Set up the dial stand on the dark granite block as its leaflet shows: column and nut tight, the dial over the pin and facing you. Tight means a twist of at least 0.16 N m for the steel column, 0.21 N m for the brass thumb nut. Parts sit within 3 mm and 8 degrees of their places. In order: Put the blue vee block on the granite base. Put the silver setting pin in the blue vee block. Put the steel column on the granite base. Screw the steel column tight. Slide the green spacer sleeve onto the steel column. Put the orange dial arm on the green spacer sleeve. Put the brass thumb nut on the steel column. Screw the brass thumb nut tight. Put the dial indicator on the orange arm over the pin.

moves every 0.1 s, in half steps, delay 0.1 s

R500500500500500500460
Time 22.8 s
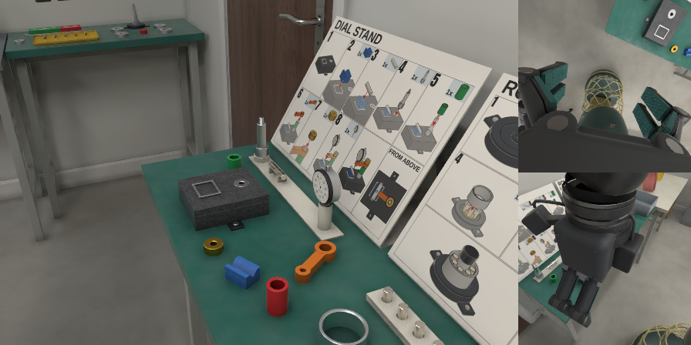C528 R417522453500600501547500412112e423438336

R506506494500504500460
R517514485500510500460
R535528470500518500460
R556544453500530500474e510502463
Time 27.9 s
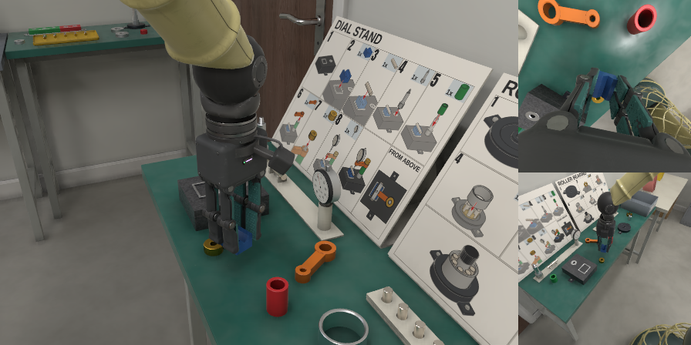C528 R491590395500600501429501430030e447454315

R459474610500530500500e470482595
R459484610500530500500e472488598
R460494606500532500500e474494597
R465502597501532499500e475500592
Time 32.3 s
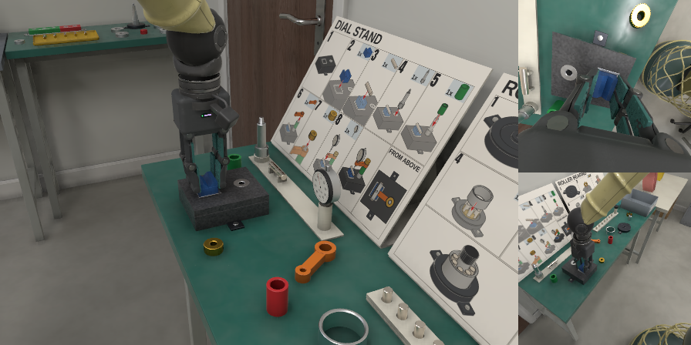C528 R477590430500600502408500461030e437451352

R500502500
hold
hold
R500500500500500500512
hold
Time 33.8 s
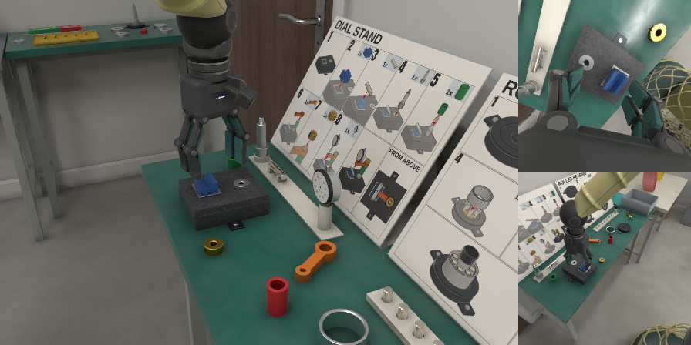C528 R482584435499600502427501432076e444455347

R570508572499396499500e580590515
R568522571501396499500e573594525
R561536561501402499500e560590527
R548544548501414499500e549584524
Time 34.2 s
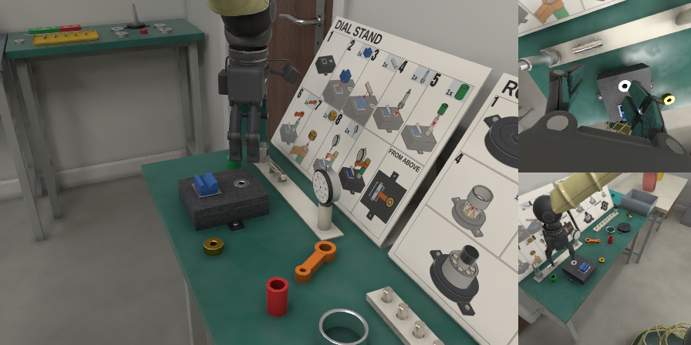C528 R495584448499600500485500401076e461474349

R529542530501444499500
R513536515501474499500
R503520506501490499500
hold
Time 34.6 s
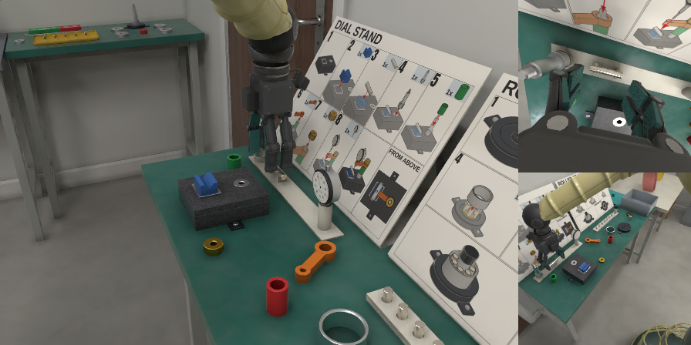C528 R505593457499600500538500407076e468487354

R500500500
hold
R500502500
R500512500
R503522500501498499500
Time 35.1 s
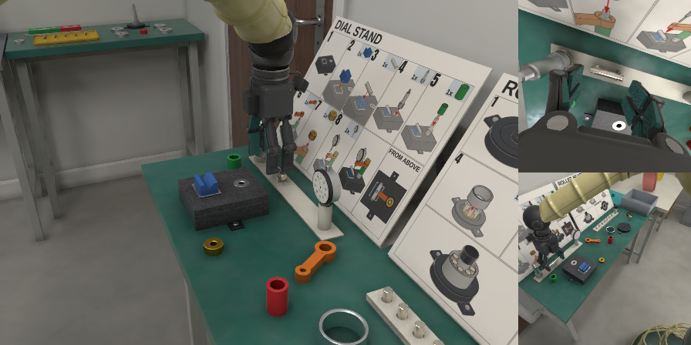C528 R505594457500600500539500408076e468487354

R503528500
R500524500
R500514500
R500504500
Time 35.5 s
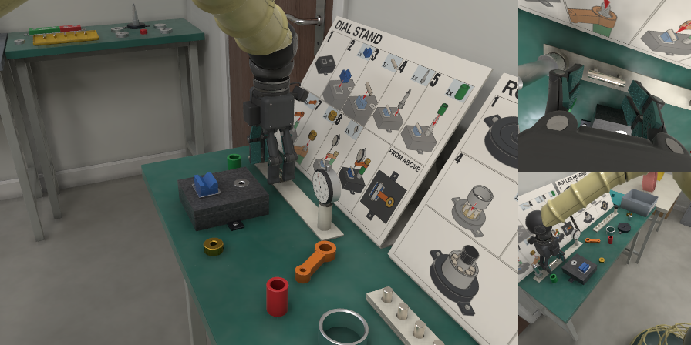C528 R505600457500600501540501408076e469489355

hold
R500500500500500500479
hold
hold
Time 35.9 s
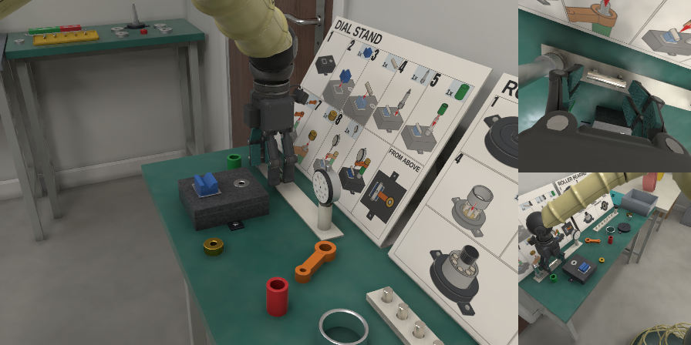C528 R506600457500600501540501408076e469490355

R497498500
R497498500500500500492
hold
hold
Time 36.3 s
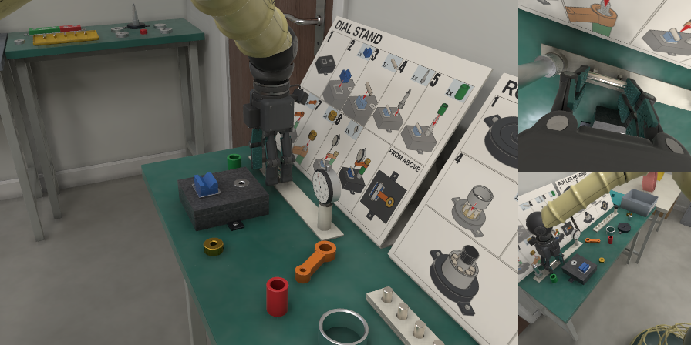C528 R505600457500600501540501408059e469490355

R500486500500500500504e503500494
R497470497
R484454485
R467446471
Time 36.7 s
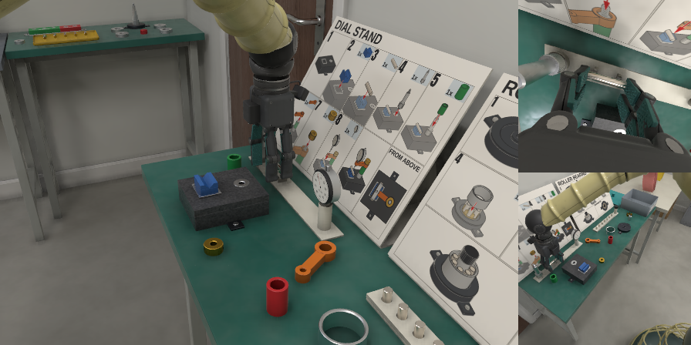C528 R505598457500600501540501408059e469489354

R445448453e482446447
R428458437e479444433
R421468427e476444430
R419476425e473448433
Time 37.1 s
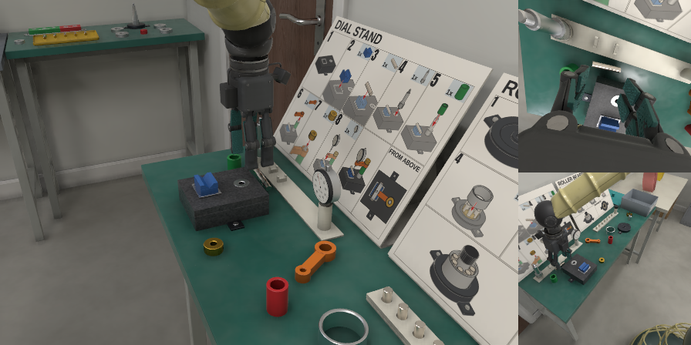C528 R494587447501600502540501408054e465477343

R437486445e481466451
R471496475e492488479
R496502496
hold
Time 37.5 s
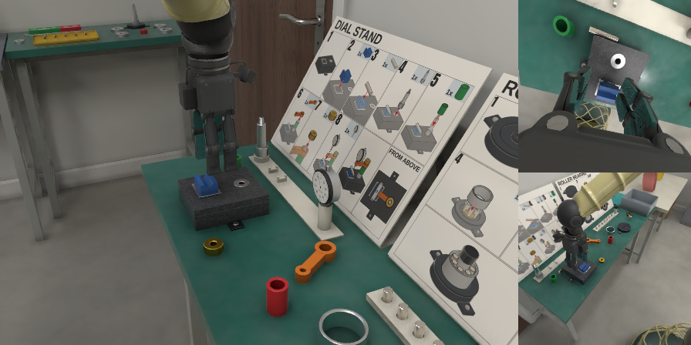C528 R482584436501600502540501408053e460469332

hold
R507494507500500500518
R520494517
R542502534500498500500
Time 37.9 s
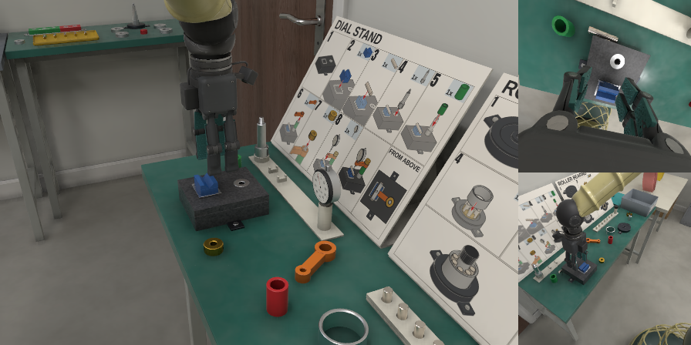C528 R482584436501600501540501408053e461469333

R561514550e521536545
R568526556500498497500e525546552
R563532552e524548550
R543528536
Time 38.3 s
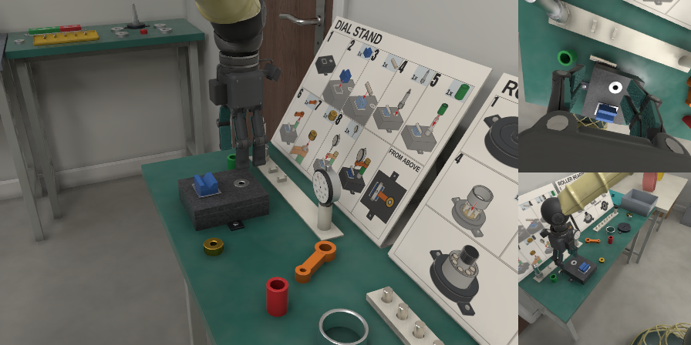C528 R492585444500600501541501409071e465476341

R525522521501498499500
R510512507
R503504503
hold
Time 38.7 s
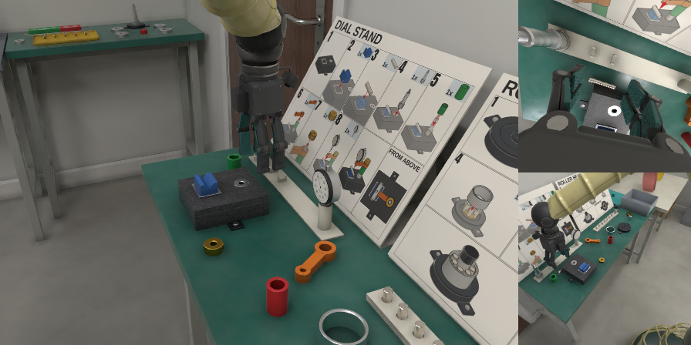C528 R501591451501600501542501409071e467482347

hold
hold
hold
R501504499500502500500
R504508498
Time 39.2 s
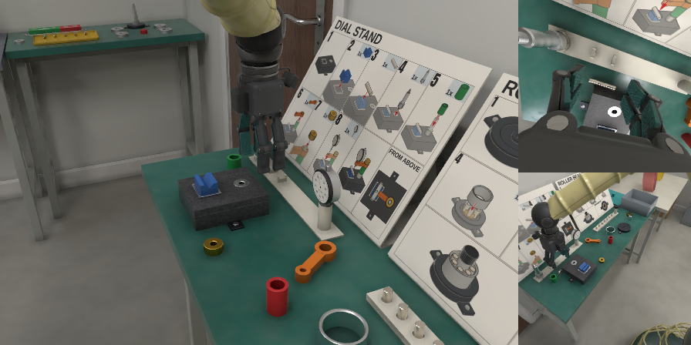C528 R501591451502600501542501409071e467482347

R504512498
R501514501
R499520501
R500526500
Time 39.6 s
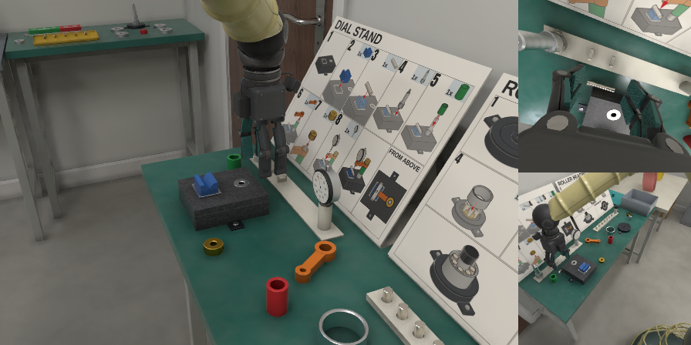C528 R502593451501600501541501409071e468483348

R500532500
R499532499
R497526500e507514504
R500520500e506512503
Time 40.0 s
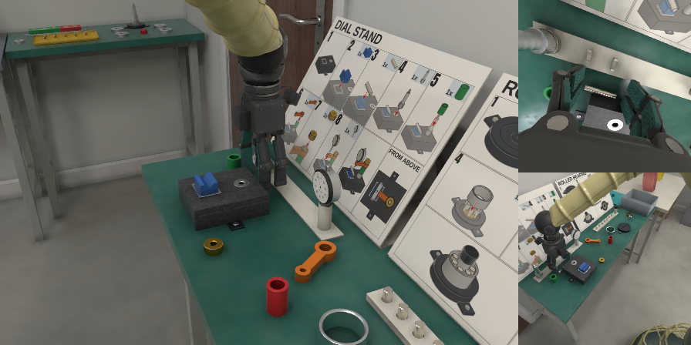C528 R502600451501600501541501409071e469486349

Re503506503
R500504500
R499500501500500500482
hold
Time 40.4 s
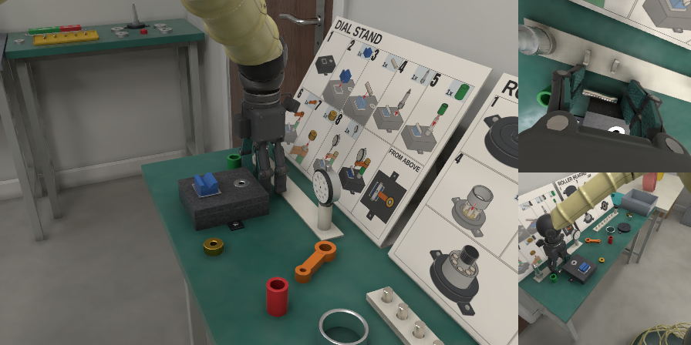C528 R502602451501600502541501409071e469487350

hold
hold
hold
hold
R500480500500500500490
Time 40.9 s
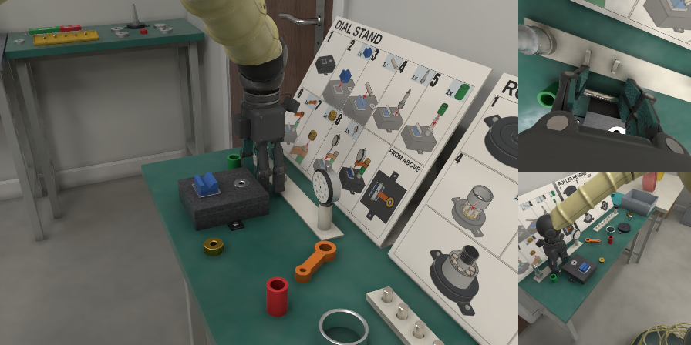C528 R502602451501600501541501409059e470487350

R500458500e493482487
R500430500e487470482
R499410499e481462476
R489392492e475452468
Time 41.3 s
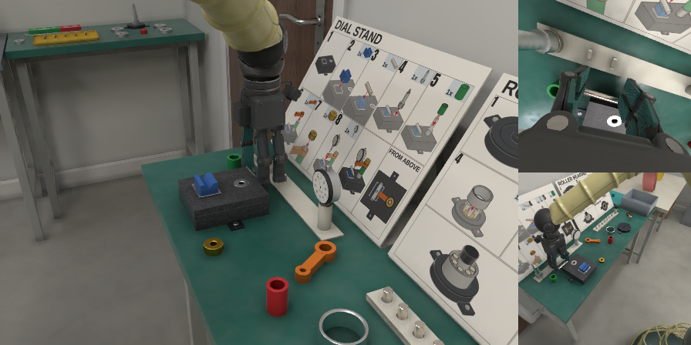C528 R502594451502600502541501409059e468483348

R474392478e472446457
R451422453e473446438
R432466432499498501500e477454428
R428522425e487474438
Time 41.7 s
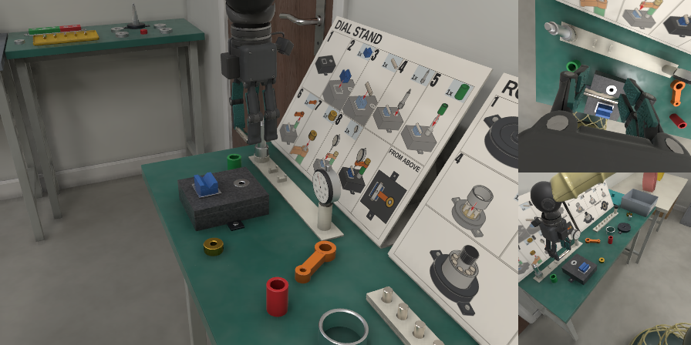C528 R498575447502600502541501409059e462472338

R436558436497498503500
R458564460
R481548482
R493526493
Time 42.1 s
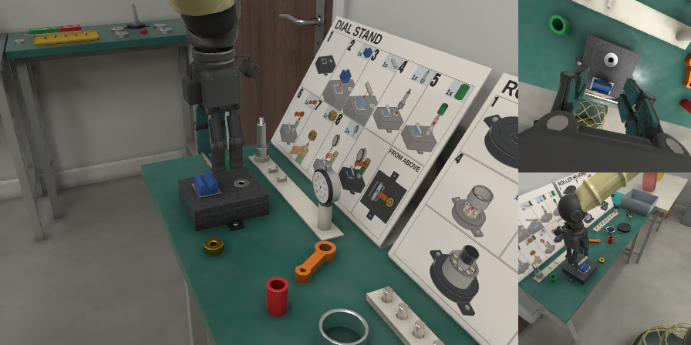C528 R484581433501600501543500410059e460468329

hold
R500500500
hold
hold
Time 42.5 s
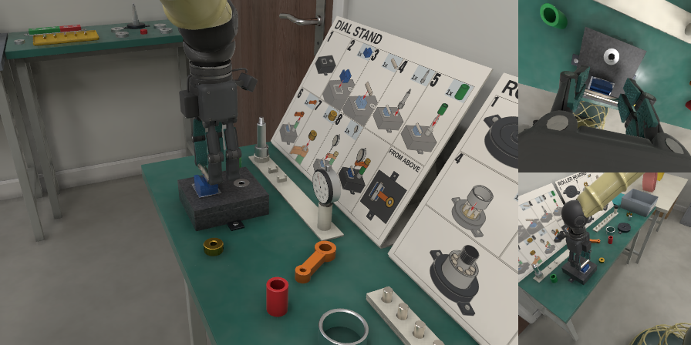C528 R482586432501600501543500410059e461469329

hold
R497504500501498501500
R496512502
R499514501
R499512501e507508504
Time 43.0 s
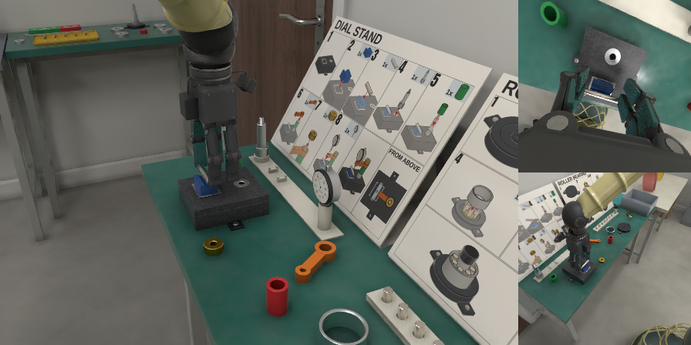C528 R482587432500600501543501410059e461470329

R499506501e506508500
hold
R500500500
hold
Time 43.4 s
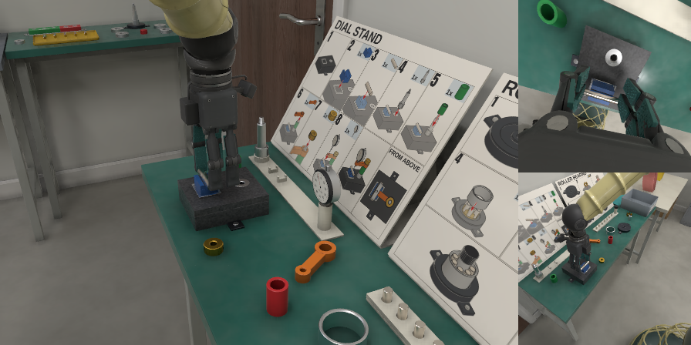C528 R482588432500600501543501410059e462471330

R500500500500500500512
hold
hold
hold
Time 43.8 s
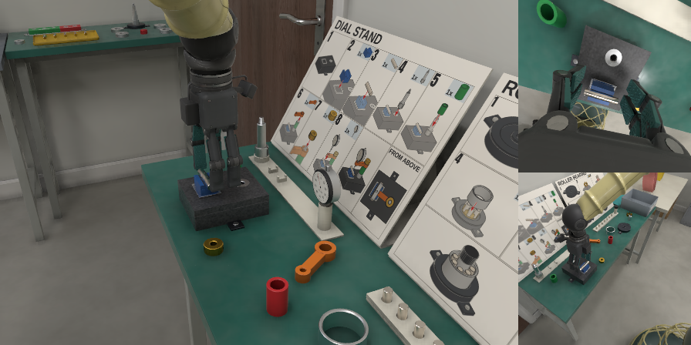C528 R482589432500600501544501410071e462471330

hold
hold
R500482500
R500464503500496500471
R505446513500480500500
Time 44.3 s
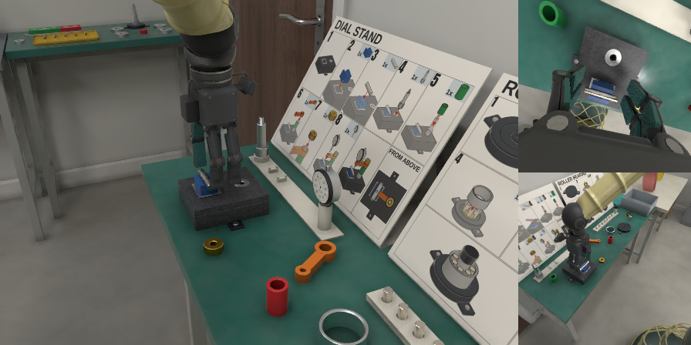C528 R482587432500600501543501410071e462471329

R511440529500460500500e507508496
R521448550499432499500e523530514
R530462570499410499500e532546533
R536474587500400500500e534556554
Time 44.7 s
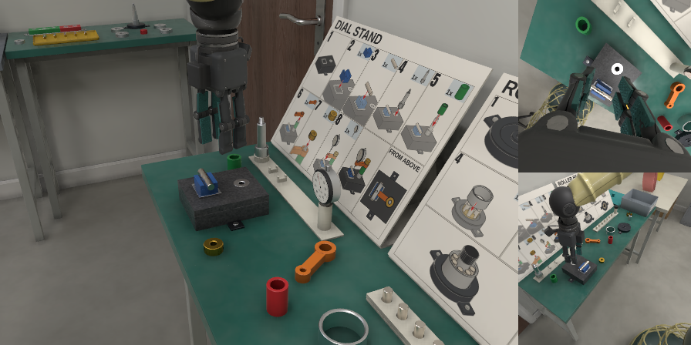C528 R484575438500600501568501427042e463472329

R537480594500400500500e531560569
R538488597500402500500e527564576
R538496597501402499500e522566579
R537506591501402499500e516566579
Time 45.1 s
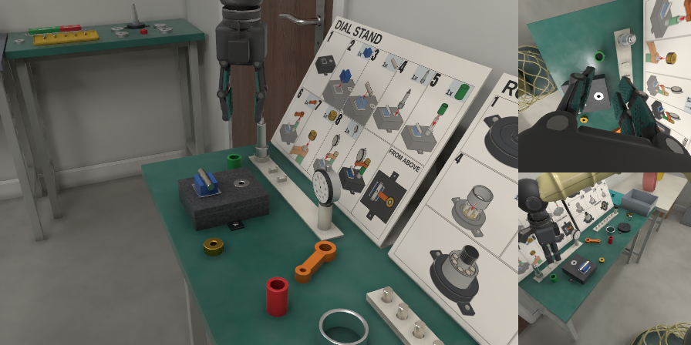C528 R494570460500600500600500501042e470485342

R533512581501402499500e513564573
R524516565501418499500e510554559
R515522542501446499500
R506518522501472499500
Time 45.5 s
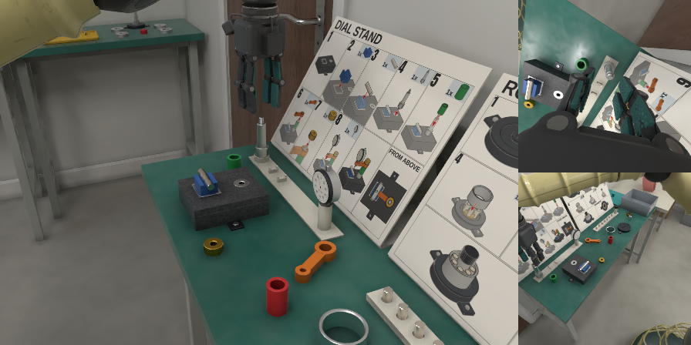C528 R500572475500600500580500560042e473498358

R502510507501490499500
hold
R500500500
hold
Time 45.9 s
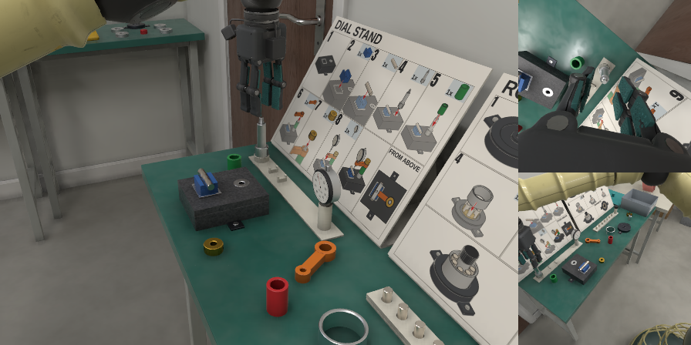C528 R501574477500600501575500567042e473501361

R500506500
R497520500
R497540500
R499562501
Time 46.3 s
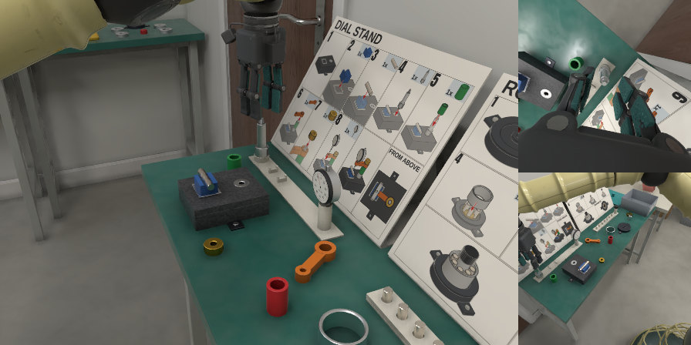C528 R501577477500600501575499566042e473501361

R499574501e513538504
R499576499
R500564500
R500544500
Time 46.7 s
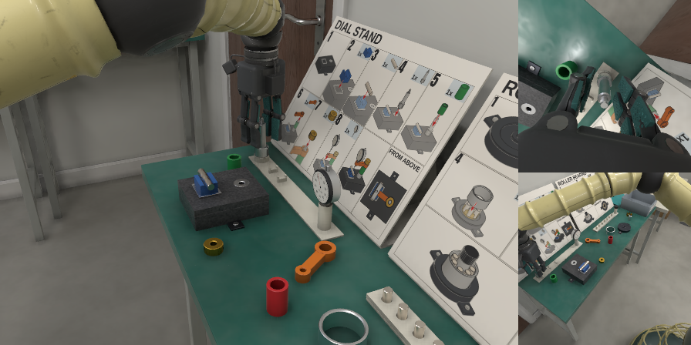C528 R501593477500600501575500566042e476508362

R497524500
hold
R500502500
hold
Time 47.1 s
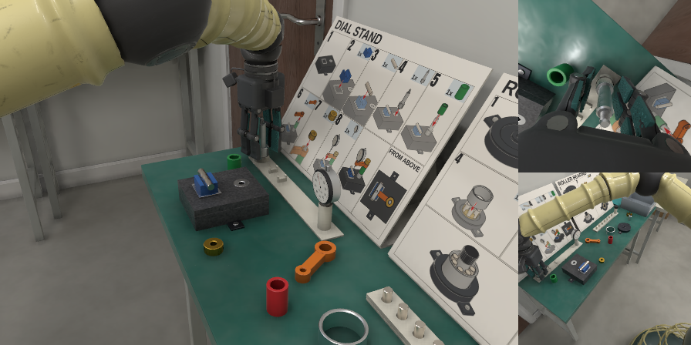C528 R501597477500600501575499566042e476511363

R499500501500500500477
hold
hold
hold
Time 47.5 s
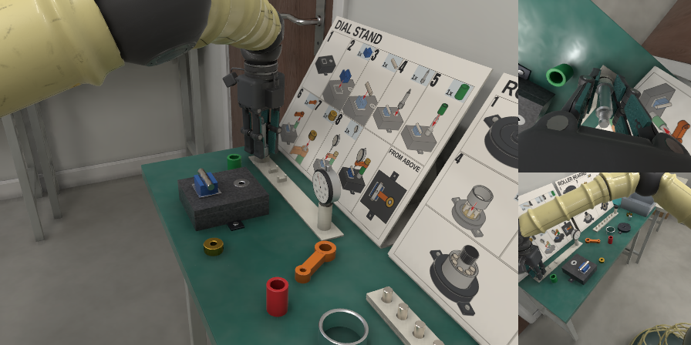C528 R501598477500600501575499566025e476511363

hold
hold
R499500499500500500490
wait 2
R500500500
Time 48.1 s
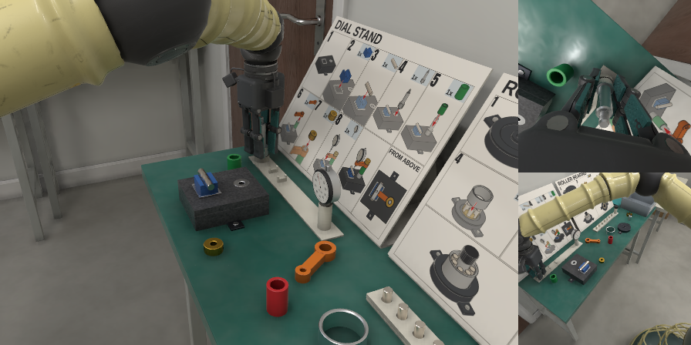C528 R501598477500600501575499566025e476511363

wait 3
R500484500
R499466499500496500500e498488493
R497442489500480500500e501480479
R495428473500458500500e503474462
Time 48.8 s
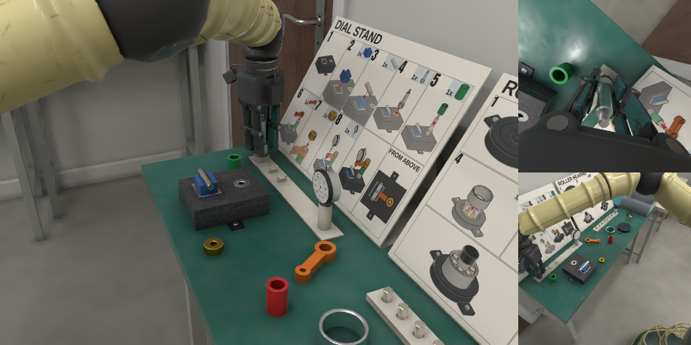C528 R501595477500600501574499567024e476509362

R492434451500432500500e510476438
R486454431500410500500e517488422
R484474415500400500500e522498408
R481488410499398501500e522508402
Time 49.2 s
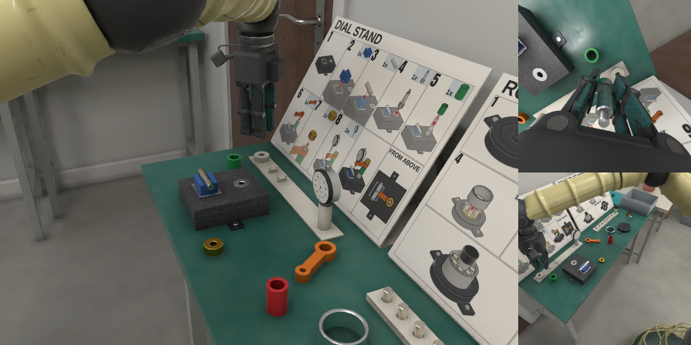C528 R499583469501600501543499590024e478505349

R481502407499398501500e520516403
R482512408499398501500e518522406
R484518421499404501500e515528418
R486524434499412501500e513530435
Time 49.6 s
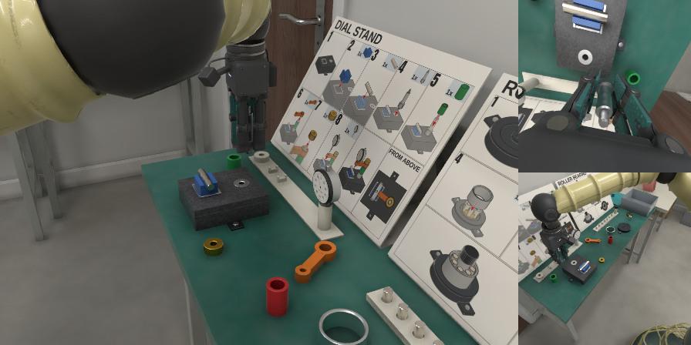C528 R495582447501600501460499592024e482507328

R489528456499438501500e509526456
R492524476499466501500
R497514492500486500500
hold
